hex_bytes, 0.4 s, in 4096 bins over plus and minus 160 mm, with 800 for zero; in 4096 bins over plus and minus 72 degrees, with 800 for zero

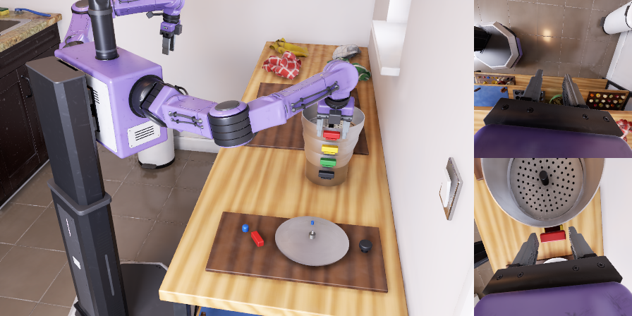R 276 643 1204, 6 94 33, 98 0 -18, 60. L -285 639 1916, -16 98 6, 29 -1 96, 40. Base. Camera 871, 0 52 85, 100 0 0

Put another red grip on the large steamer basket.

8057FF7338008008005B9800800800800800800922800800800
